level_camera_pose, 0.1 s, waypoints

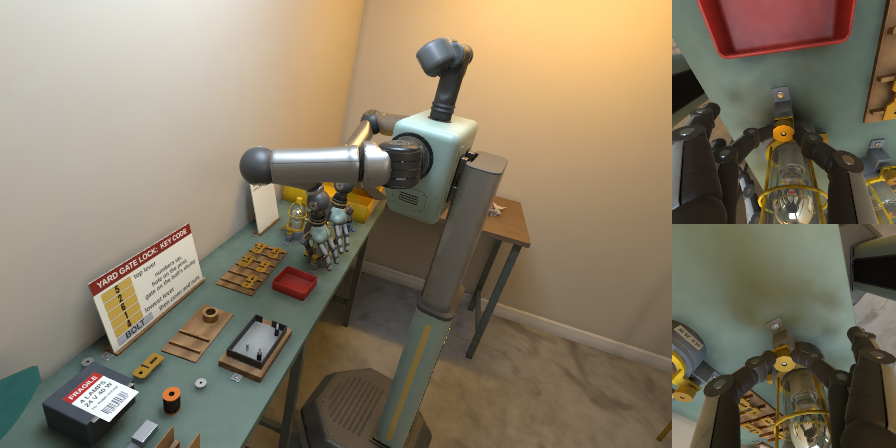R 97 763 1331, -9 99 -12, 75 -1 -66, 15, tips 0 -18 144, 23 78 145, 0 15 146, -23 86 142. L 51 762 1210, 9 99 14, -84 0 55, 18, tips 0 19 144, 23 -78 145, 0 -17 147, -23 -77 145. Base. Camera 824, 8 46 89, 99 -16 0
R524691583491599488575499434015t500500500i500500500m500500500r500500500 L513691553509599514416500555018t500500500i500500500m500500500r500500500 B500500500

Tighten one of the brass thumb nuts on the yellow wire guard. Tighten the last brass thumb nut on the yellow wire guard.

R524691582490599488575499434010i500501499r500501499 L513690553509599514417500556003t500481492i500499500m500528486
